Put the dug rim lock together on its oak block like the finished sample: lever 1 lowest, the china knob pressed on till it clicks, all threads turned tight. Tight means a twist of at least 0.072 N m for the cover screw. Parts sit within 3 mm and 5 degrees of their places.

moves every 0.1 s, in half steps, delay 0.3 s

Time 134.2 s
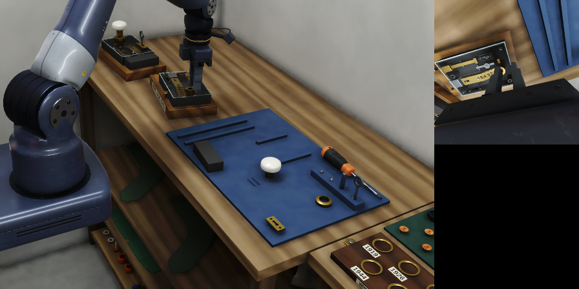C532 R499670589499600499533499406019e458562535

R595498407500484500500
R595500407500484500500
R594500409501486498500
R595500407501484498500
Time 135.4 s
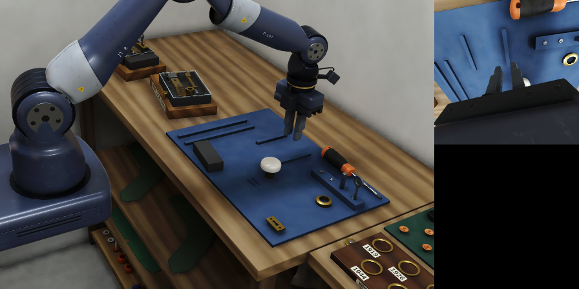C532 R559671530499600500564501423019e488572509

R517516482501496498500
R505506495
hold
hold
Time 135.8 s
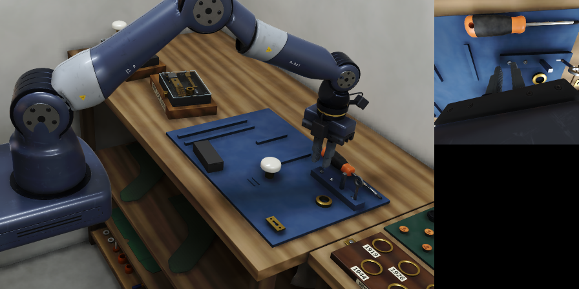C532 R573679516499600500570501428019e498583503

hold
hold
hold
R496498501
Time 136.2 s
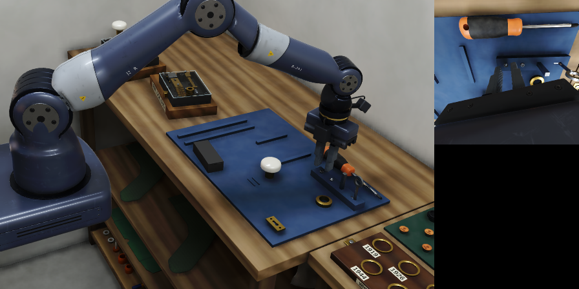C532 R573680515500600500570500429019e499584503

hold
R498498501
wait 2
R498506499
R499514498
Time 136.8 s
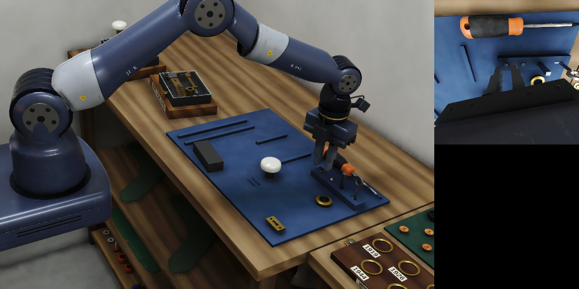C532 R573680516500600500570500429019e499584503

R499516498
R498510499
R498506499
R500504500
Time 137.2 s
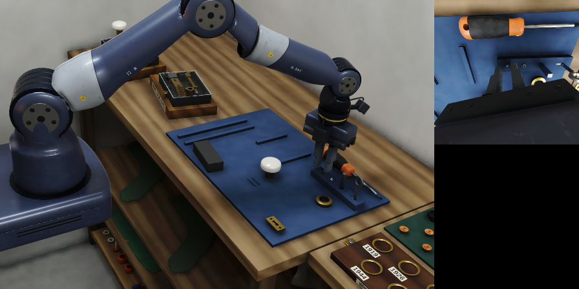C532 R573682516500600500570500429019e499585503

hold
hold
hold
R498498499500500500481
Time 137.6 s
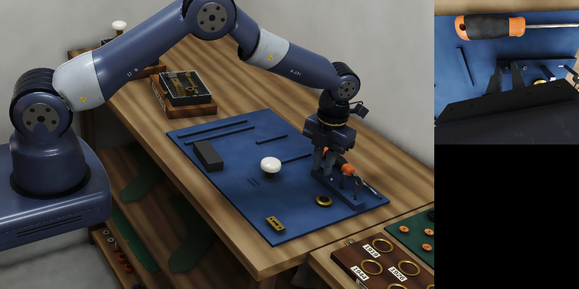C532 R573684516500600500570500429019e500585503

hold
hold
hold
hold
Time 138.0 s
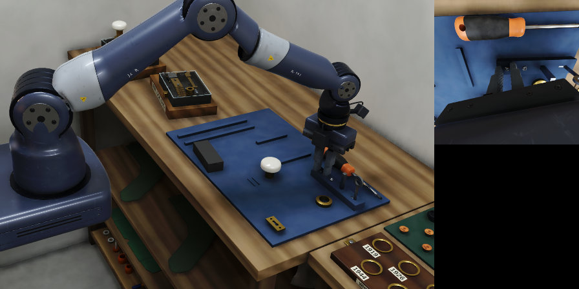C532 R573684516500600500570500429012e500586503

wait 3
R498490499
R496478499
R493452502500496500500
R488432513500488500500
R471434534500470500500
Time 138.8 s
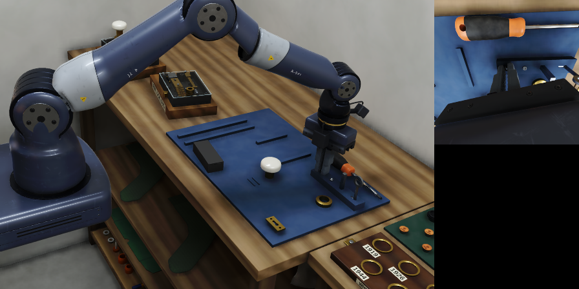C532 R573683516500600500570500429008e500585503

R452450556500452500500
R434472578500434500500
R420490595500420500500
R415498598500414500500
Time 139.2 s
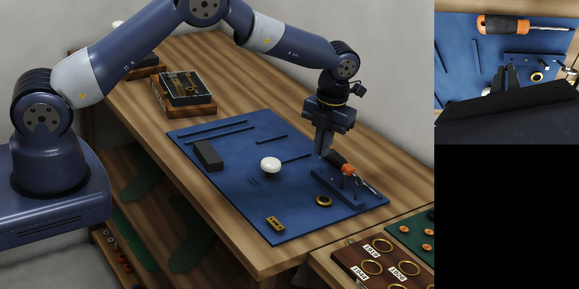C532 R570671520500600500578500438008e495578504

R417498598500414500500
R416498600500412500500
R414498600499412502500
R414498600501414502500
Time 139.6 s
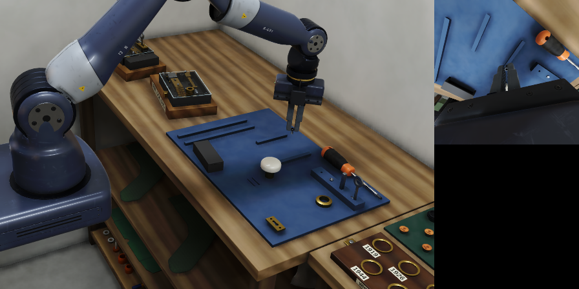C532 R554668539500600500600500491008e485570513

R416498600502414501500
R414498600502412501500
R414498602502412501500
R416500600500412500500
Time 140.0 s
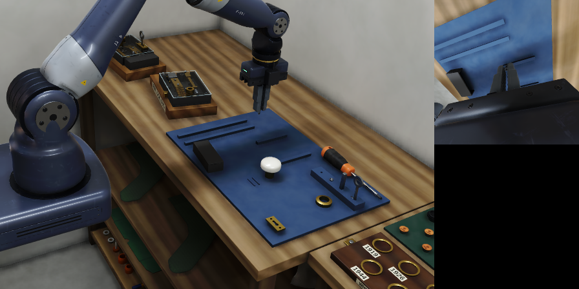C532 R536668562500600499584501555008e475566523

R416500600500412500500
R415498598501414502500
R417498598501412502500
R416498600500412500500
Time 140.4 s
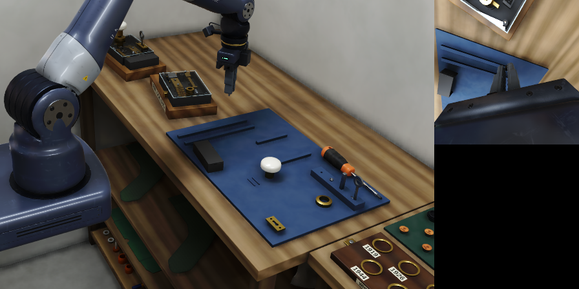C532 R518668585500600499531501595008e467567534

R417498596500414500500
R429504583502426501500
R444510566502442501500
R467512539502464501500
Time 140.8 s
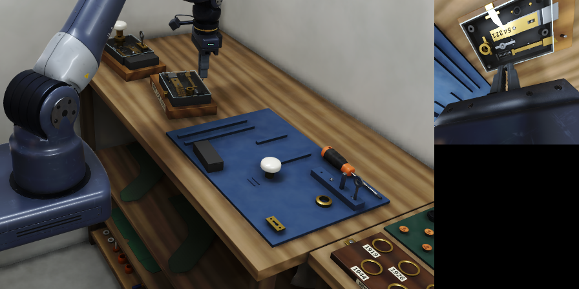C532 R500668608500600499465501594008e459571545

R483510516502482501500
R493506504
hold
R501498498500500500500
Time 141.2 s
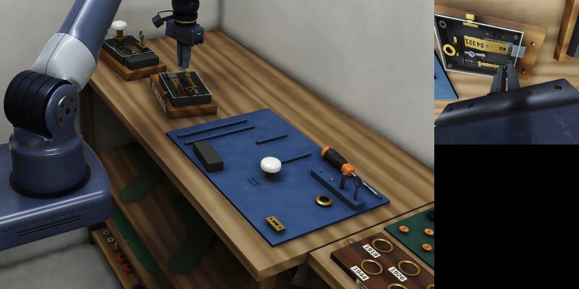C532 R488670623500600499428501569008e454577554

hold
hold
hold
R499500498
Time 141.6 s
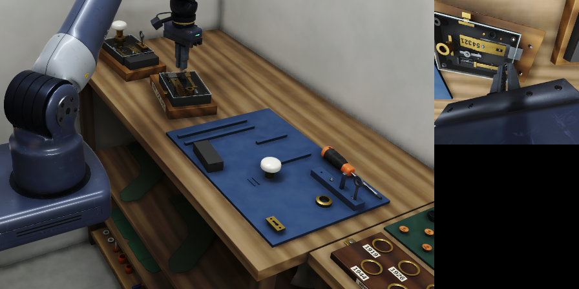C532 R487671624500600499426500567008e453578555

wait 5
R501498496
R502498494
hold
hold
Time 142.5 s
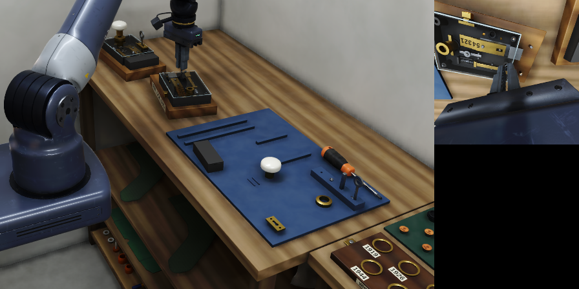C532 R487671624500600499426501567008e454578555

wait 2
R498500499
R498504499500498500500
R499504498
R501504498
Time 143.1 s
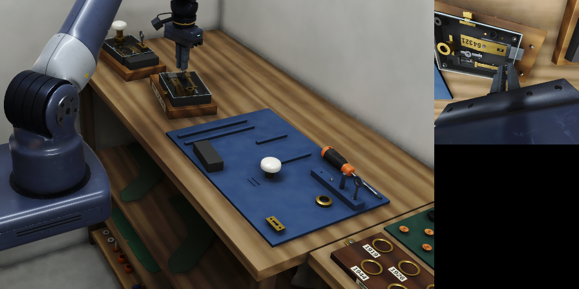C532 R487671623500600499426501567008e454578554

R501504498
R499498498
hold
hold
hold
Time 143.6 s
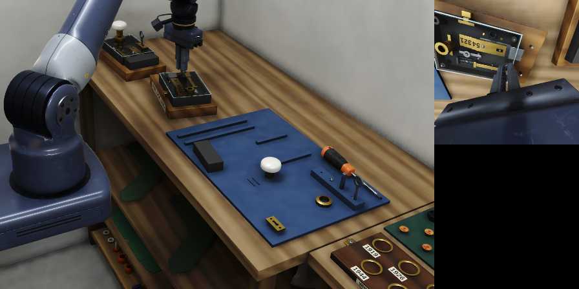C532 R487672624500600499426501567008e454578555

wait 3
R501496496
R503494497
hold
hold
R499500498
R499502498
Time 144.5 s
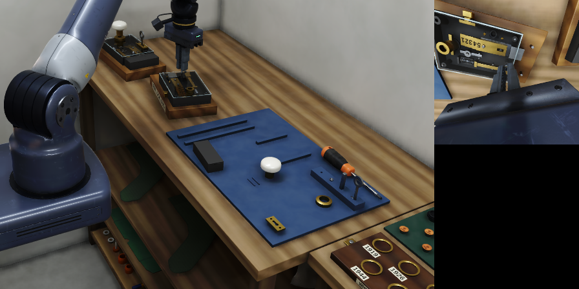C532 R487671624500600499426501567008e454578555

R499504498
R499504498
R501504498
R501504498
R501504498
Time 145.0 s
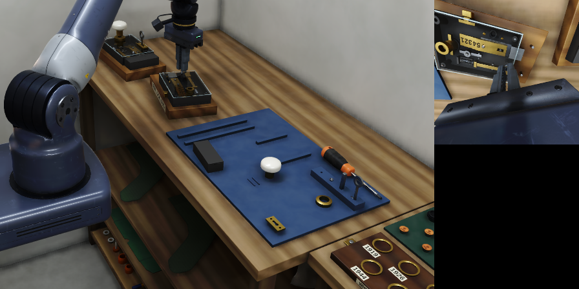C532 R487672624500600499426501567008e454578555

R499504498
R499504498
hold
R499502496
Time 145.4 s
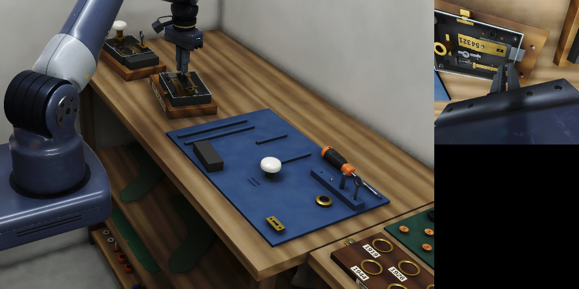C532 R487673624500600499426501567008e454579555

hold
R499498498
hold
hold
hold
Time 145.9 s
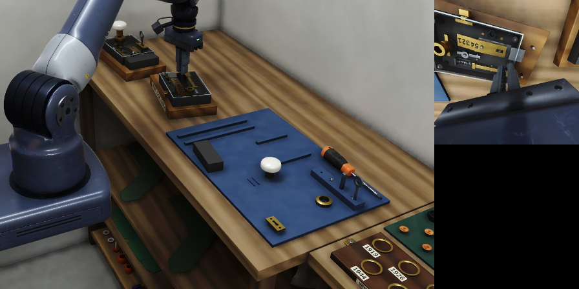C532 R487674624500600499426501567008e454579555

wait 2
R499498496500530500500
R499498496502562501500
R499498496500588500500
R499498496500606500500
R499498496500612500500
R499498496500616500500
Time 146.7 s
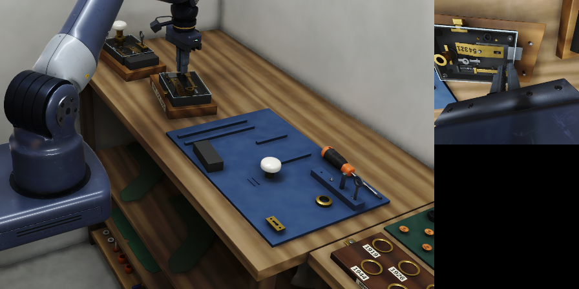C532 R487674624500600500443500582008e454579555

R499498496500616500500
R499498498500616500500
R499498498500614500500
R499498498500616500500
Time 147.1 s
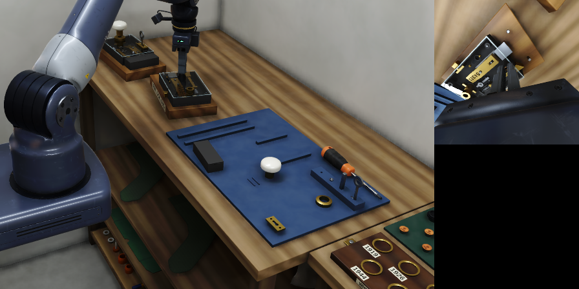C532 R487674624500600500522500598008e454579555

R499498496500616500500
R501498496500614500500
R501498496500614500500
R501498496500616500500
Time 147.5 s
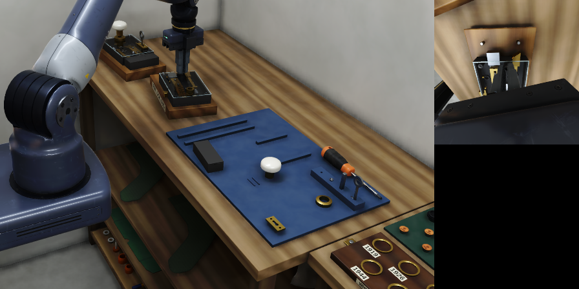C532 R487674624500600500589500546008e454579555

R499498496500616500500
R499498496500616500500
R499498496500616500500
R501498496500614500500
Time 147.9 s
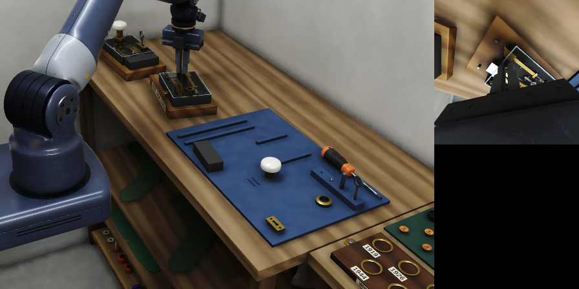C532 R487674624500600499592500461008e454579555

R501498496500614500500
R499498496500616500500
R499498496500618500500
R501498496500614500500
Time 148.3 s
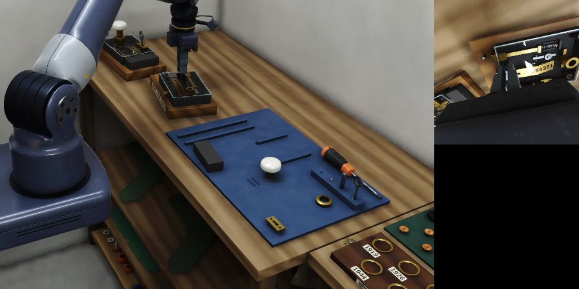C532 R487674624500600499529499404008e454579555

R501498496500614500500
R499498496500616500500
R499498496500616500500
R499498496498610499500
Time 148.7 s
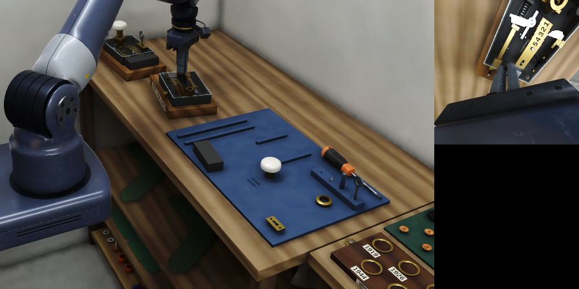C532 R487674624500600500445500416007e454579555

R499498496498596499500
R499498496500568500510
R499498496500512500508
R499498496500456500500
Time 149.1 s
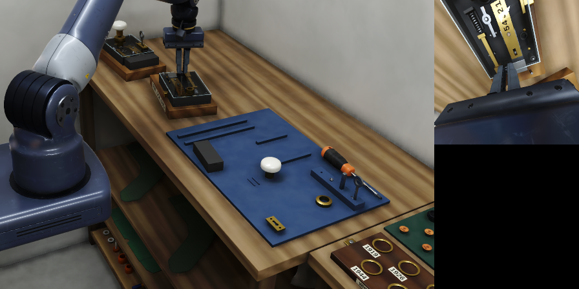C532 R487674624500600500401500488008e454579555

R501498498500414500500
R501498498500392500500
R501498498500384500500
R499498498500384500500
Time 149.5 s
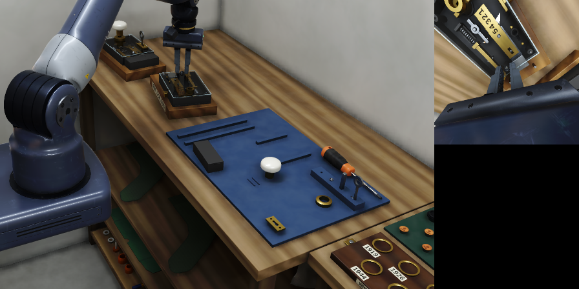C532 R487674623500600500400500500015e454579555

R499498498500382500500
R499498498500384500500
R501498498502384501500
R501498498502384501500
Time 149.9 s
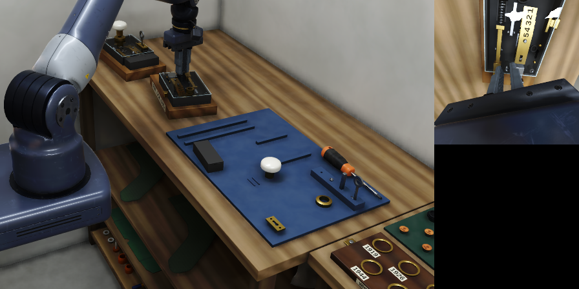C532 R487674624500600499434499425015e454579555

R501498498500382500500
R499498498500384500500
R499500498500382500500
R499498498500384500500
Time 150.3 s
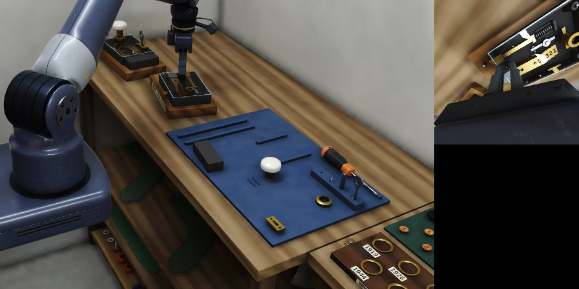C532 R487674624500600500516500401015e454579555

R499498498500382500500
R499498498500382500500
R501498496500384500500
R501498498500384500500
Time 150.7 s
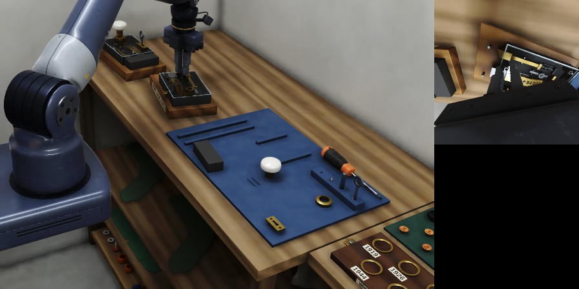C532 R487674624500600500587500450015e454579555

R501498498500384500500
R499498498500382500500
R499498498500384500500
R499498498500382500500
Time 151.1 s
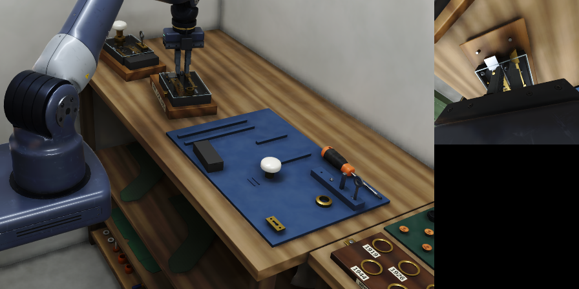C532 R487674624500600499593500536015e454579555

R499498498502382501500
R499498498502382501500
R501498496500384500500
R501500498500386500500
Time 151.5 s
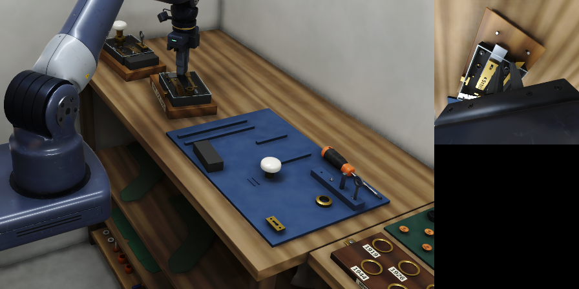C532 R487675624500600499531501595015e454579555

R499500498500404500500
R499498498500424500500
R499496498502456501500
R501498498
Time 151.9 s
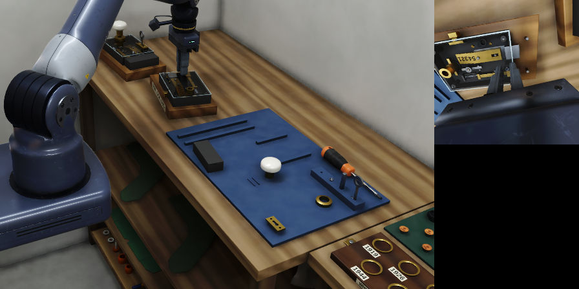C532 R487675624500600499447501585015e454579555

hold
hold
R499498498500530500485
R499498498501564498500
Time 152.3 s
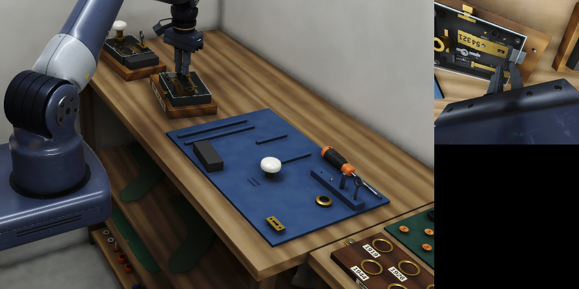C532 R487675624500600500420500560015e454579555

R499498498501590498500
R501498498500608500500
R501498496499614502500
R501498496500614500500
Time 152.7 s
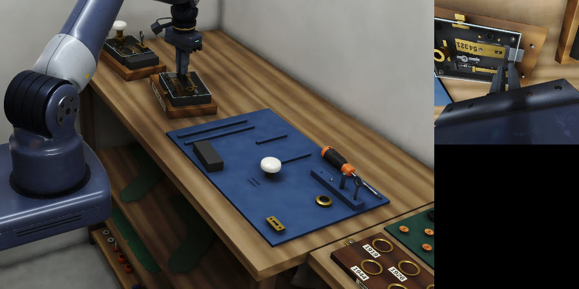C532 R487675624500600500436500577008e454579555

R501498496500616500500
R499498496500616500500
R499498496498616499500
R499498496498616499500
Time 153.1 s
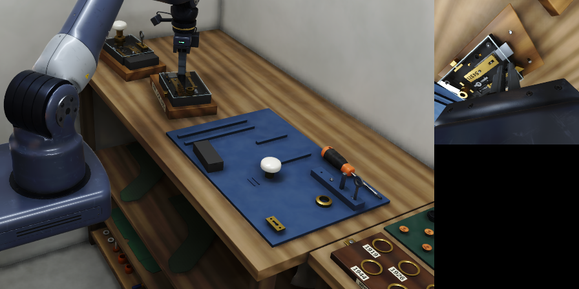C532 R487675624500600500516500599008e454579555

R499498496500618500500
R499498496500618500500
R499498496500618500500
R499498496500616500500
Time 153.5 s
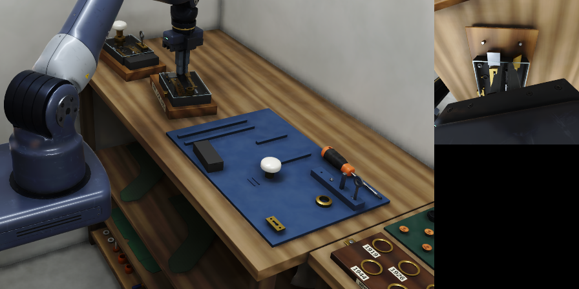C532 R487675624500600500586500551008e454579555

R499498496500616500500
R499498496499616502500
R499498496499616502500
R499498496500618500500
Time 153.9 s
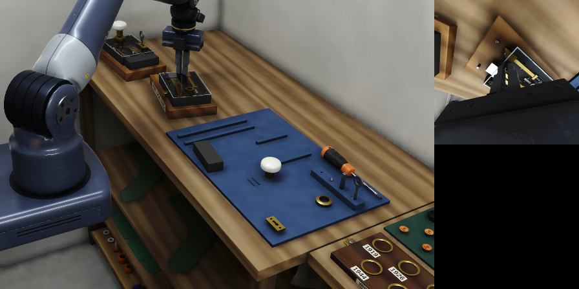C532 R487675624500600500593500465008e454579555

R499498496500618500500
R499498496500618500500
R499498496500618500500
R499498498500618500500
